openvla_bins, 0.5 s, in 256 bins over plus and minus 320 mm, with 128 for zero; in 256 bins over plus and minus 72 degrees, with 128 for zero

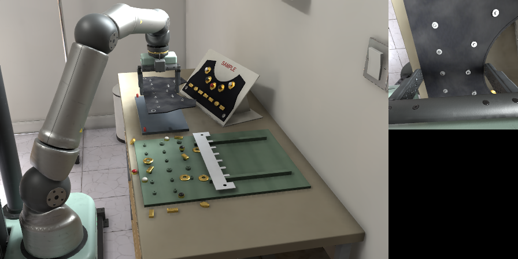R -114 -129 1495, 0 89 45, 98 -8 17, 106. Camera 671, 0 -89 -45

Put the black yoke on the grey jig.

117 143 149 128 128 128 234
